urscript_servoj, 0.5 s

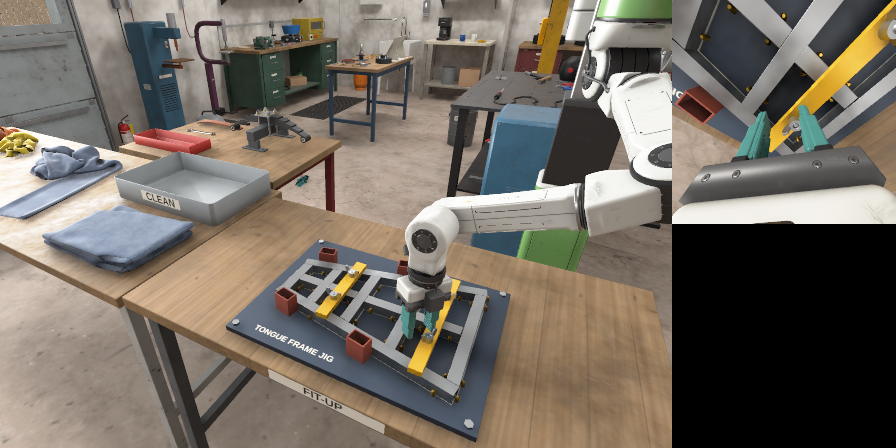R joints -17 79 115 104 109 69 36, 770 -235 81, 0 0 -100, -78 63 -1, 41. Torso joints 539. Base. Camera 1355 -92 658, -75 -43 -50, -49 87 -1
servoj([-0.3011, 1.3728, 2.0065, 1.8207, 1.8944, 1.2076, 0.6286])
rq_move(143)
set_torso([0.539])
set_base([0.000, 0.000, 0.0000])

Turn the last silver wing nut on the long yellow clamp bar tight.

servoj([-0.3297, 1.3796, 1.9926, 1.7180, 1.8415, 1.1894, 0.7002])
rq_move(141)
set_base([0.000, 0.000, -0.0002])
